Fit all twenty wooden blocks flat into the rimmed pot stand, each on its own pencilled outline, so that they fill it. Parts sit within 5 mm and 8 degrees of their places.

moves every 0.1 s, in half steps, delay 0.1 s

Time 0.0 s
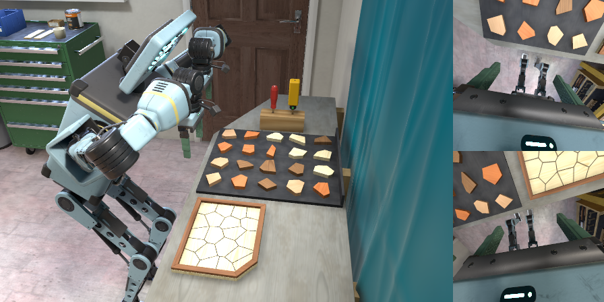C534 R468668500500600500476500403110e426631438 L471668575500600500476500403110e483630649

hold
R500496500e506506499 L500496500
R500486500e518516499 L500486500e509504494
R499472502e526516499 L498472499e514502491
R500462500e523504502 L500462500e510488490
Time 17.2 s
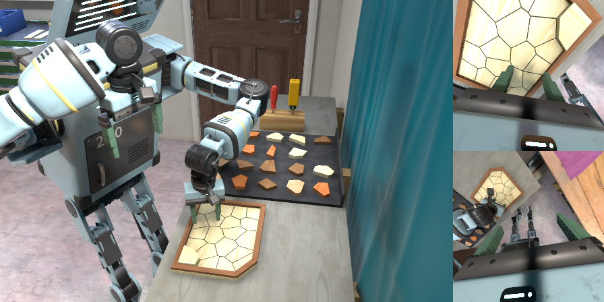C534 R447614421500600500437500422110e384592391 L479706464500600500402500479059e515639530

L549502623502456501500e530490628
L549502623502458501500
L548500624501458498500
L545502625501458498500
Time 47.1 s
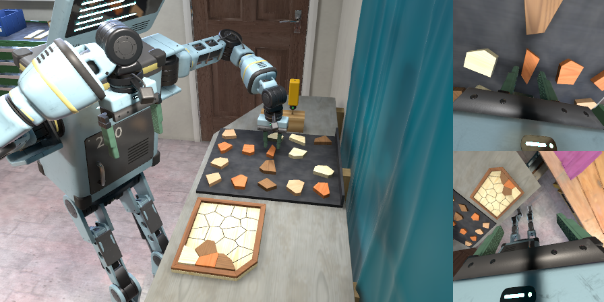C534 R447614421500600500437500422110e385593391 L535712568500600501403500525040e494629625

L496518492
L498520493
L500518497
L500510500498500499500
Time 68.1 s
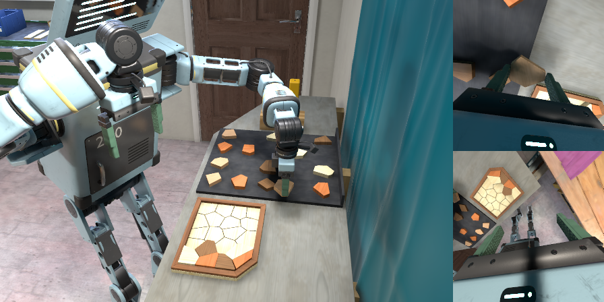C534 R447614421500600500437500422110e384592391 L537705495501600500488500401071e522638568

L406500399500518500500e494510404
L408498398500518500500e488508402
L407500400499518502500e478510397
L409498401499518502500e471508397
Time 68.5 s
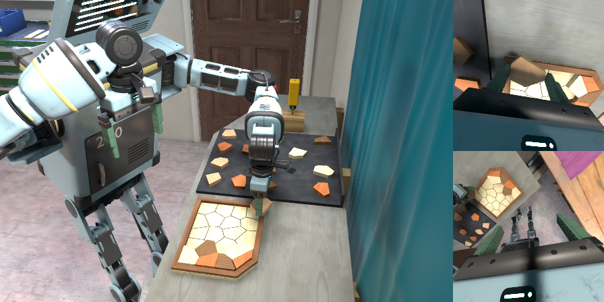C534 R447615421500600500437500422110e385593391 L517706472501600501474501403071e521641547

L411498405500516500500e463506398
L421506418500514500500e460508409
L439504431498512499500
L461510459498508499500
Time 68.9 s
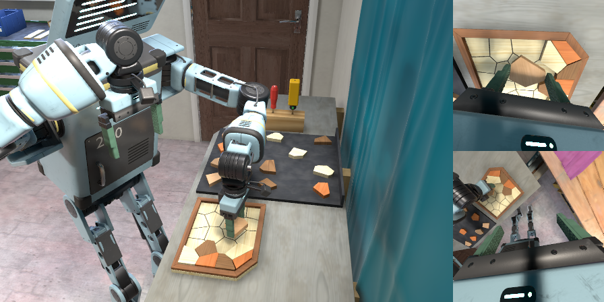C534 R447614421500600500437500422110e385593391 L498706451500600501462501407071e513642525

L480516480
L495516494499502502500
L500514500
L500508500
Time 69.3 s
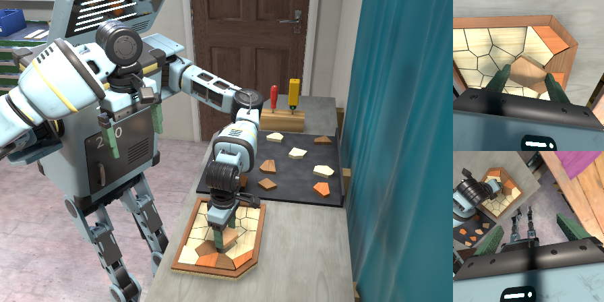C534 R447614421500600500437500422110e385593391 L492709445500600501459501409071e509644518

L500504500
hold
hold
hold
L500506500500498497500
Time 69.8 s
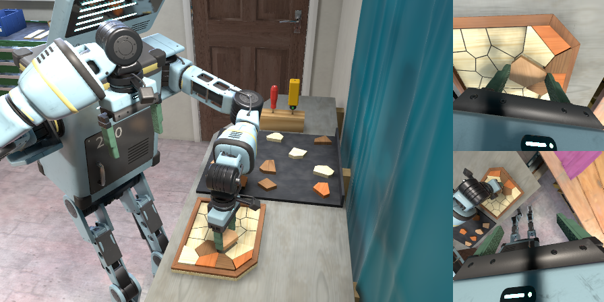C534 R447614421500600500437500422110e385593391 L492710445500600501458501409071e509645519

L498512499
L498514499500500497500
L500512500
L500514500
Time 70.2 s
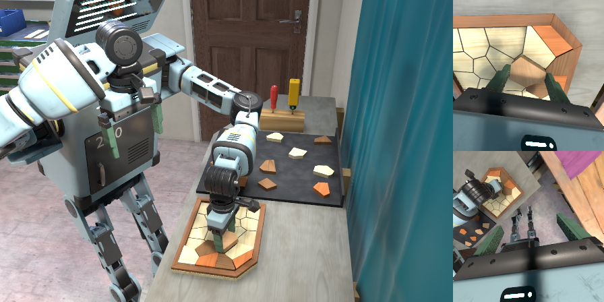C534 R447614421500600500437500422110e385593391 L492713445502600500459501409071e508646518

L500514500
L498508499
L498502496
L498502496
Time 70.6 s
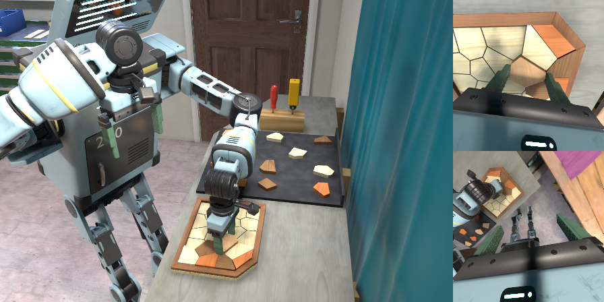C534 R447614421500600500437500422110e385593391 L492715445502600500459501409071e508647518

hold
hold
L500500500500500500510
L500500500500500500506
hold
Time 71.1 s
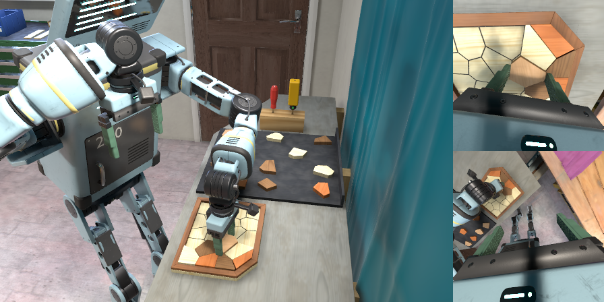C534 R447614421500600500437500422110e385593391 L492715445502600500459501409074e507647518

hold
L500498500
L500482500
L502464501
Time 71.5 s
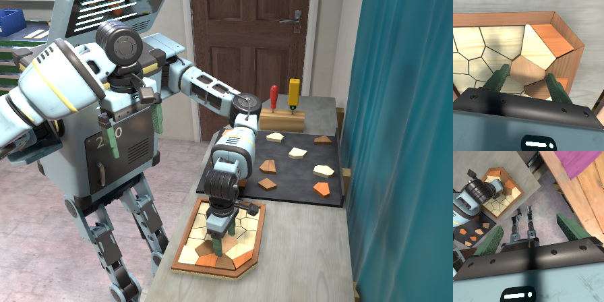C534 R447614421500600500437500422110e385593391 L492714445502600500459501409077e507647518

L512460511500496500500
L525468526500492500500e523478527
L549482548500486500500e532482551
L568494567499482502500e538492573
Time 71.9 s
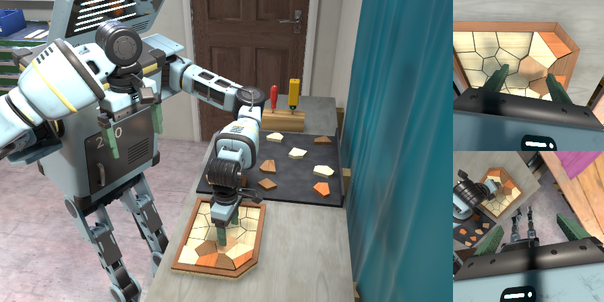C534 R447615421500600500437500422110e385593391 L496707449503600500463501407077e511643521

L582498580499478502500e538496587
L591502589502478501500e533496594
L593500590502478501500e527492595
L588502589500478500500e520494591
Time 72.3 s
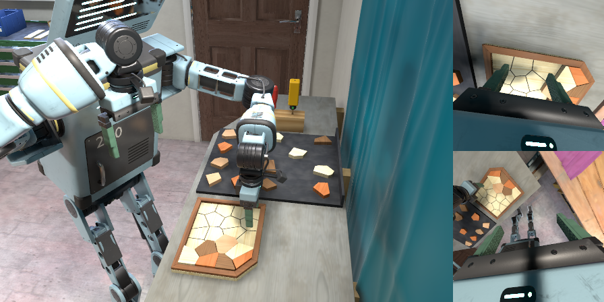C534 R447614421500600500437500422110e384593391 L517706469502600500481500402077e520641545

L593500590500476500500e514492589
L591500589500476500500e509492583
L590502591500478500500e503494577
L590502591502478501500e501492570
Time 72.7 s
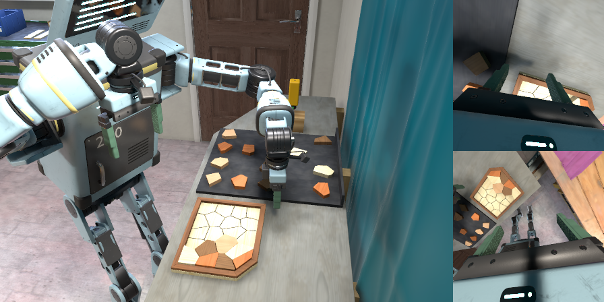C534 R447615421500600500437500422110e384593391 L534706487502600500497500400077e522640559

L593498590500476500500e497490562
L591502592500476500500e494494555
L593502590500478500500e494494545
L590510591502478501500
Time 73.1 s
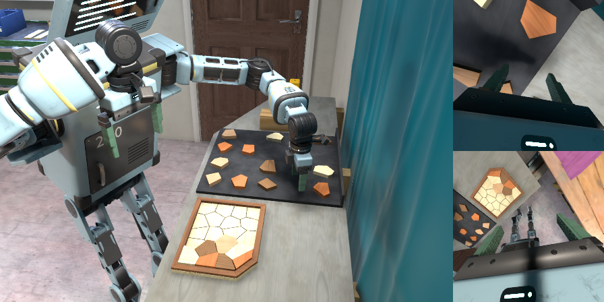C534 R447614421500600500437500422110e384592391 L554706507501600500514500401077e521638574

L591514589500476500500
L589518585500478500500
L575520577500482500500
L559516558501486498500
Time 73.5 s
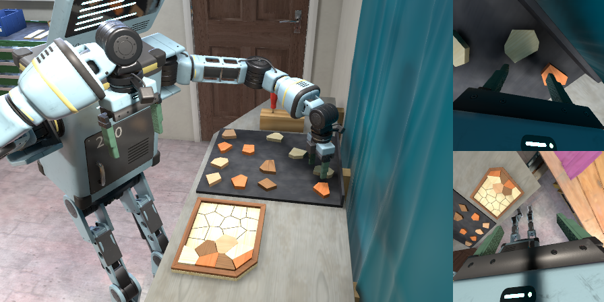C534 R447614421500600500437500422110e384593391 L574710527500600500531500405077e520639579

L539510538501490498500
L520506517501494498500
L506502505
hold
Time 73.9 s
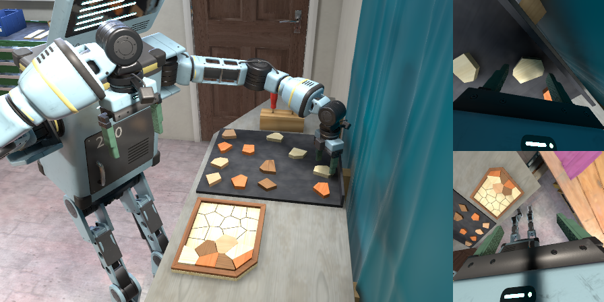C534 R447614421500600500437500422110e384593391 L581712534500600500537500407077e520641578

hold
hold
L498510499499498502500
L497520498499494502500
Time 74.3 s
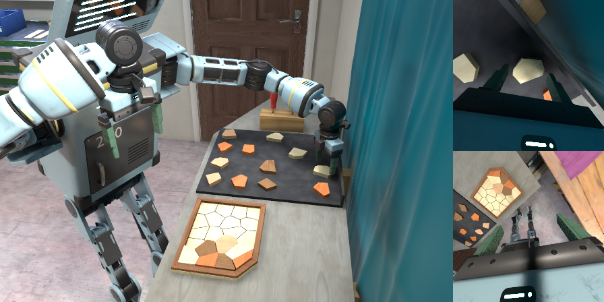C534 R447614421500600500437500422110e384593391 L581712534501600500537500407077e520641578

L497522498
L498518499e502500494
hold
hold
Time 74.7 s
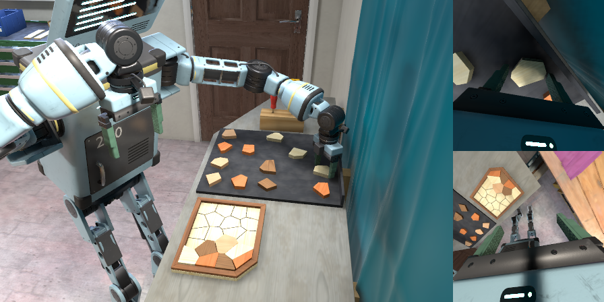C534 R447614421500600500437500422110e385593391 L580716534500600500540500408077e520642577

hold
L500500500500500500483
hold
hold
hold
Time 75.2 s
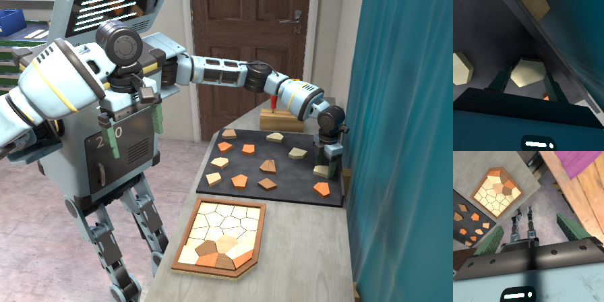C534 R447614421500600500437500422110e385593391 L580716534500600500540500408067e520642577

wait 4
L500478500
L498456499
L489450492500506500500
L473460480502512501500
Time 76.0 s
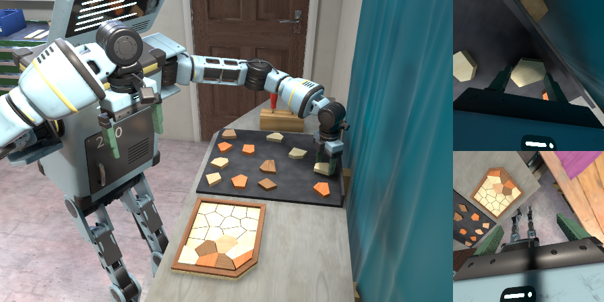C534 R447614421500600500437500422110e385593391 L580711534500600500540500408066e520640578

L450476461500522500500
L425490440500530500500
L410498429500534500500
L402500423499536502500e503498490
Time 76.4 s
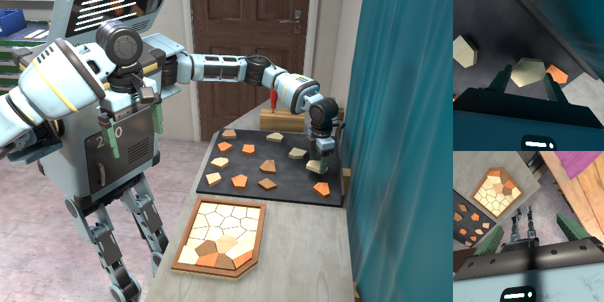C534 R447614421500600500437500422110e385593391 L567706523501600501521500402066e520638582

L401500422500536503500e505496479
L399500421500538503500e507502470
L399502421499538502500e507506463
L401498422500536500500
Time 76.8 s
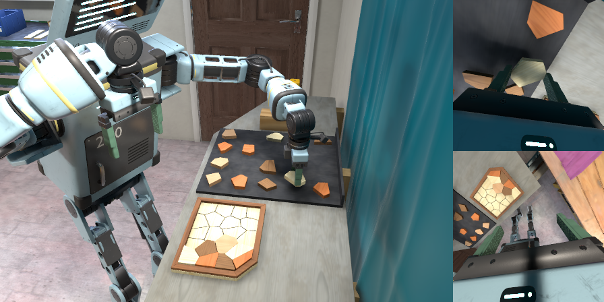C534 R447615421500600500437500422110e385593391 L548706508500600501496501400066e521638578

L401498422500536500500
L400502424499538502500
L402500423500538500500e500506428
L401498422500536500500e498504419
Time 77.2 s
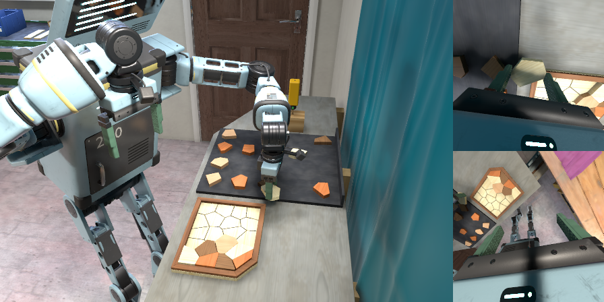C534 R447614421500600500437500422110e385593391 L526706491500600500468500405066e522640566

L401498422500536500500e494506414
L401502425502536501500e486510411
L402500423499536502500e480508409
L406500426499536502500e475506409
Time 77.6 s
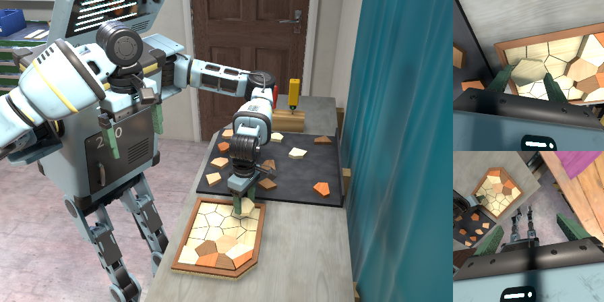C534 R447615421500600500437500422110e385593391 L504706474501600501443501418066e520641547

L415504437500532500500e471508417
L432504448500524500500e472506433
L458510466500516500500
L479516485
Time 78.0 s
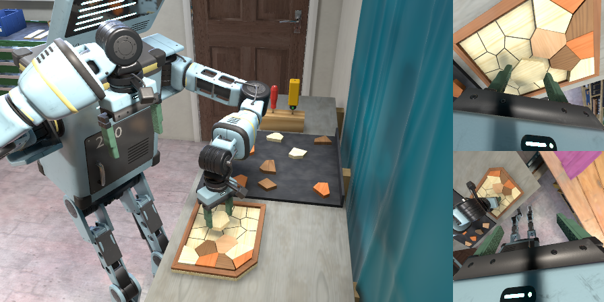C534 R447614421500600500437500422110e384592391 L486706459501600501425501434066e514643529

L494516495499502502500
L498514499
L502508501
hold
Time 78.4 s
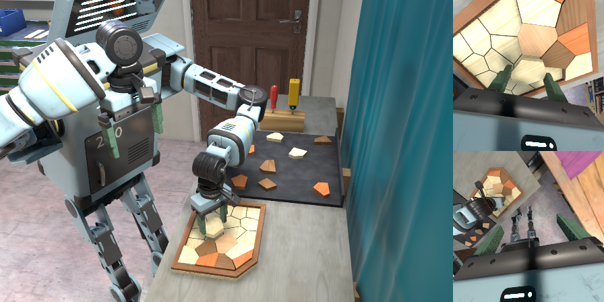C534 R447614421500600500437500422110e385593391 L483710457500600501423500436066e513645526

L500502500
hold
hold
hold
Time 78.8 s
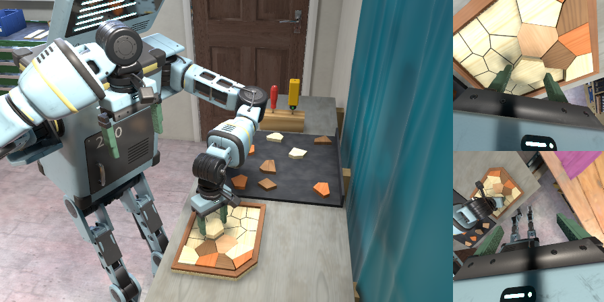C534 R447614421500600500437500422110e385593391 L483710457500600501423500436066e513645526

L500504503500500497500
L502510504501500496500
L500514503
L499514502
L500516500
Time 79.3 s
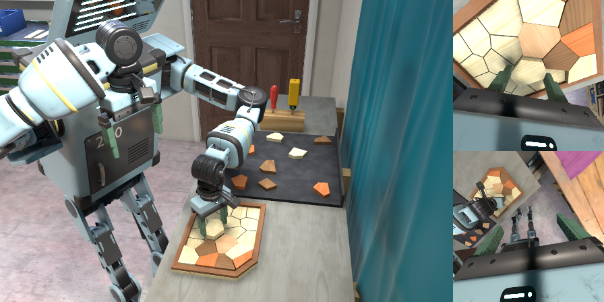C534 R447614421500600500437500422110e385593391 L483712458502600501423502436066e512646526

L500518500
L501514498
L500508497498500499500
L500504497
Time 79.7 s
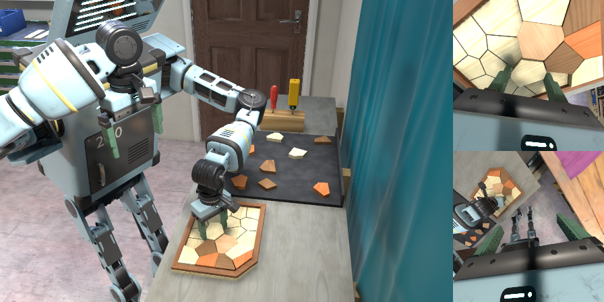C534 R447614421500600500437500422110e385593391 L483716458502600501423502436066e512648526

hold
hold
L500502500500500500510
L500502500500500500506
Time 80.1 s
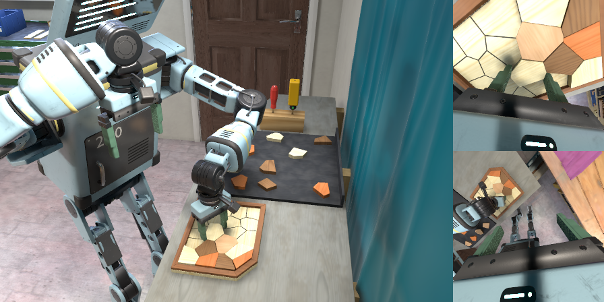C534 R447614421500600500437500422110e385593391 L483716457502600500423502436066e512648526

hold
hold
L500488500
L500468500
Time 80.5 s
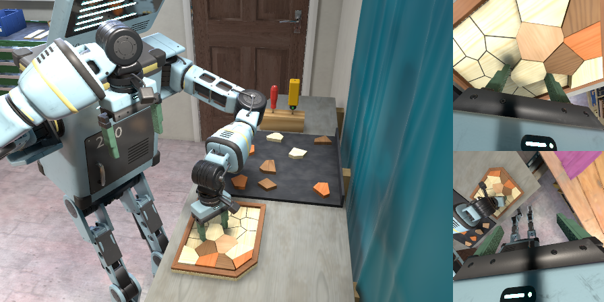C534 R447614421500600500437500422110e385593391 L483716457502600501423502436072e512648526

L504456508500494500500
L509458522500482500500
L515470543500466500505e522484541
L524486572499446502500e529492568
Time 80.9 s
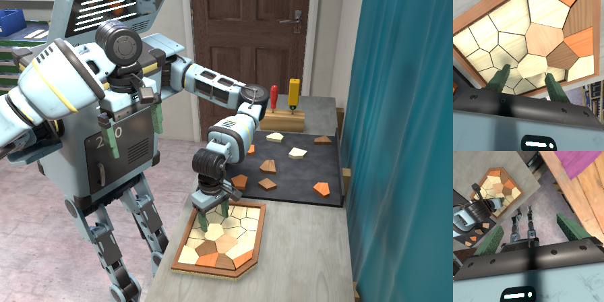C534 R447614421500600500437500422110e384593391 L484707460502600500429502429075e514645528

L532498595499430502500e532500595
L536502606499426502500
L538502610499424502500
L537506612499422502500
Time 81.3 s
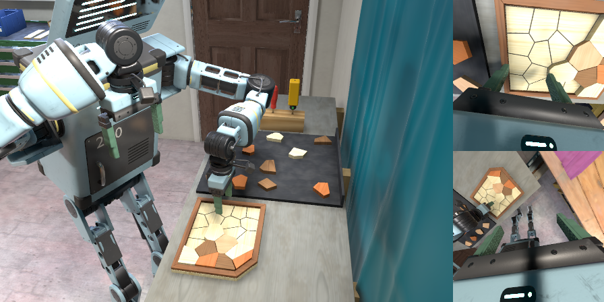C534 R447614421500600500437500422110e385593391 L491706482502600500475500403077e520644548

L537512612500422503500
L538518610500424503500e489492623
L534520602500430503500e482488613
L529518586500442500500e479490593
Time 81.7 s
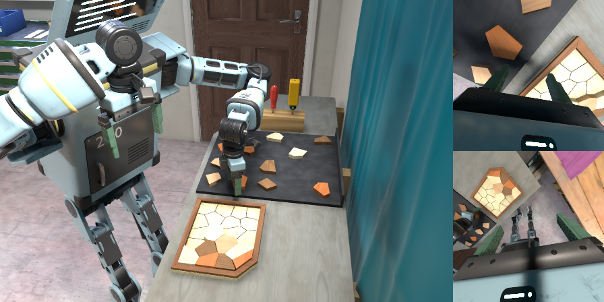C534 R447614421500600500437500422110e384592391 L500710509500600500539500408077e519643582

L519514561500458500500
L512508534500478500500
L505504514502490501500
hold
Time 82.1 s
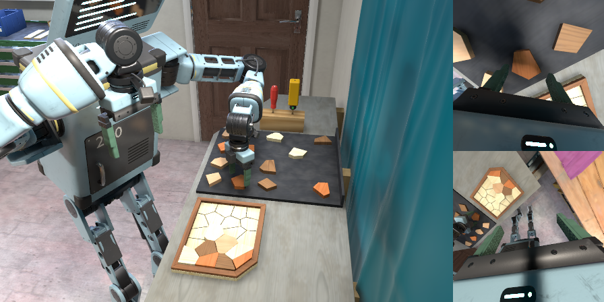C534 R447614421500600500437500422110e384593391 L503712518500600500557500418077e516642592

hold
hold
L502510504
L502522507503500500500
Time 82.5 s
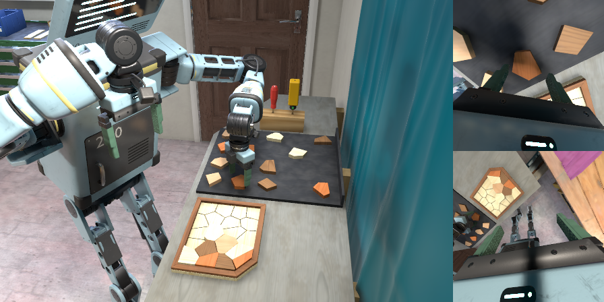C534 R447614421500600500437500422110e384593391 L503712518500600500558500418077e516642592

L501522506
L500518500
hold
hold
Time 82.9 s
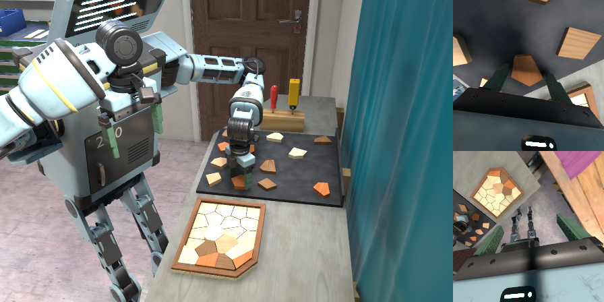C534 R447614421500600500437500422110e385593391 L503717519500600502558502418077e516644591

L500500500500500500482
hold
hold
hold
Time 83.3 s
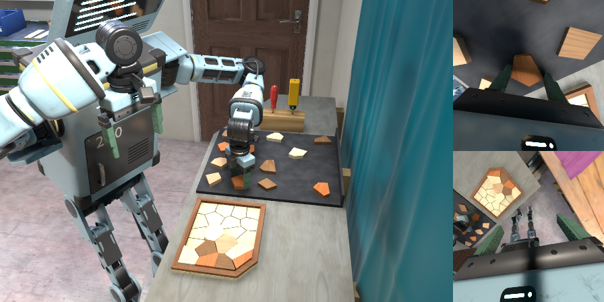C534 R447614421500600500437500422110e385593391 L503717519500600502558502418065e516644591

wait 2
L500476500
L500454500500502500500
L498452493500512500500
L492462487500526500500
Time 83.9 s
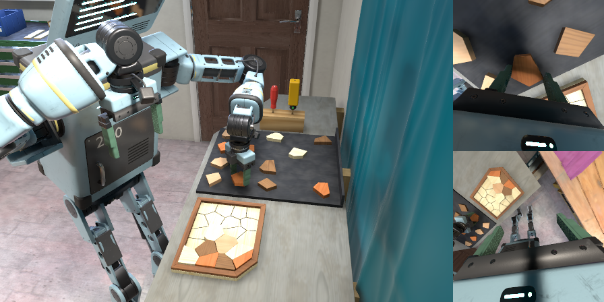C534 R447614421500600500437500422110e385593391 L503712519500600502557501418065e516642592

L487476473500548500500
L481490461500568500500e516498455
L479498455500578500500e517500446
L477500451500580503500e514502443
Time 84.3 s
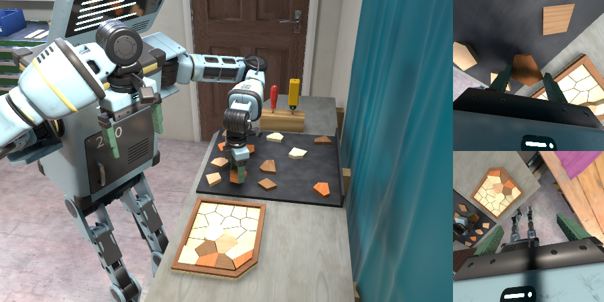C534 R447614421500600500437500422110e385593391 L501706514500600501525501403065e518641586

L475500452500582503500e511504441
L475500452500584500500e510502443
L474502451500584500500e508502442
L475498449497582500500e507498440
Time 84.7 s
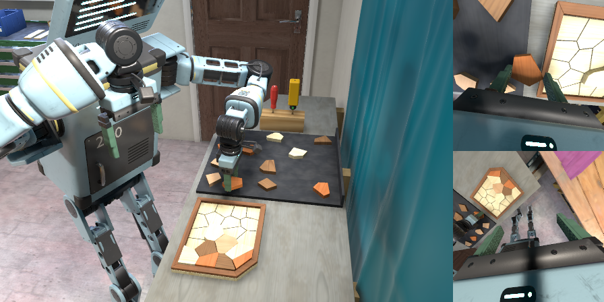C534 R447615421500600500437500422110e384593391 L495706501500600502456501410065e521642570

L475500449499582502500e504498441
L474500451500584500500e501500438
L475496449498584499500e497496440
L475502452500582500500e495496442
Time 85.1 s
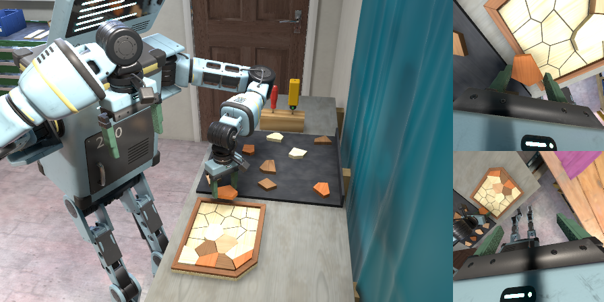C534 R447614421500600500437500422110e385593391 L490706491500600501415501448065e522641559

L475500452500582500500e495494442
L475500452500580500500e494496444
L481502459500570500500e493496452
L484506468500558500500
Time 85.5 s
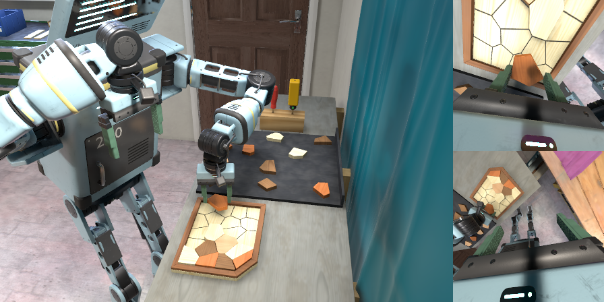C534 R447615421500600500437500422110e385593391 L484706481500600501400500508065e521641546

L490512480499536502500
L494516491497516500500
L498516496498506499500
L498512499
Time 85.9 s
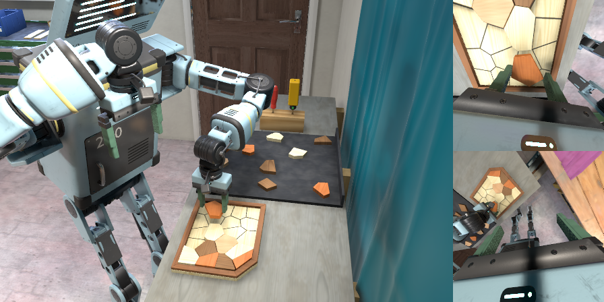C534 R447614421500600500437500422110e385593391 L482708476500600500407500537065e519641541

L500508500
L500504500500500500500
hold
hold
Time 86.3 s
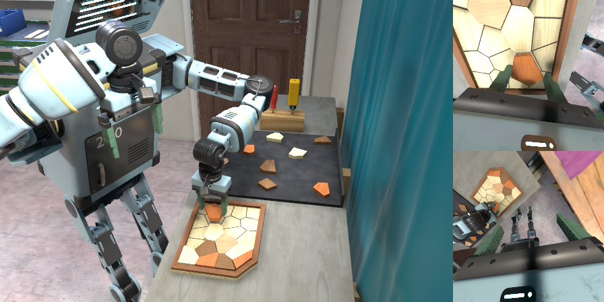C534 R447614421500600500437500422110e385593391 L482710476500600500408500538065e519642541

hold
L499506502500500503500
L498510503
L500512503
L500512500
L500516500500502500500
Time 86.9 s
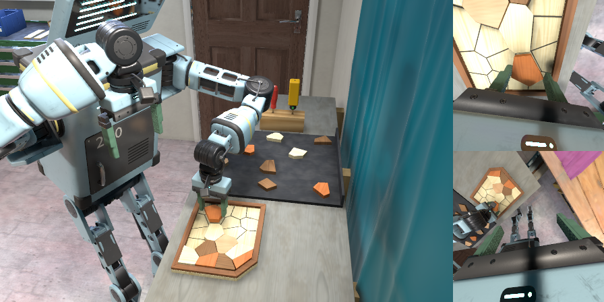C534 R447614421500600500437500422110e385593391 L482712476499600500408499538065e519643541

L500518500
L500514500
L498508499
L500504497
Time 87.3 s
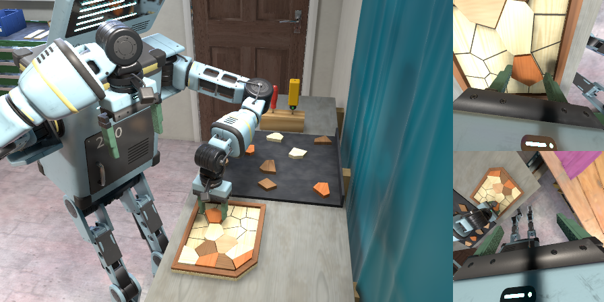C534 R447614421500600500437500422110e385593391 L482716476499600500408499539065e518645541

hold
hold
hold
L500500500500500500510
L502500501500500500506
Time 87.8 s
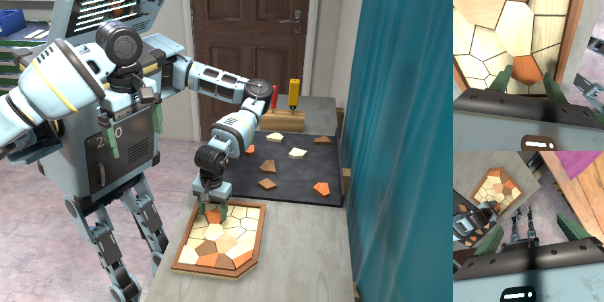C534 R447614421500600500437500422110e385593391 L482716476499600500408499539065e518645541

hold
L500500500
L500488500
L500466500
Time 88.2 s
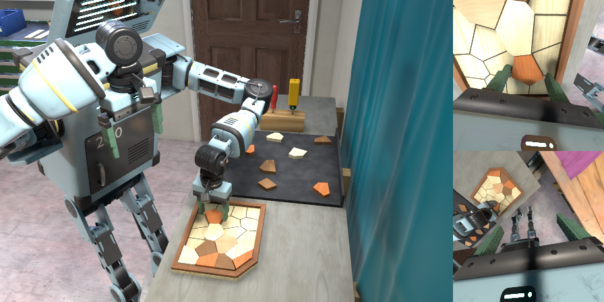C534 R447614421500600500437500422110e385593391 L482716476499600500408499539071e518645541

L505452506500498500500
L514456518500496500500
L536468536500492500508e513474547
L558486560502488501500e516478576
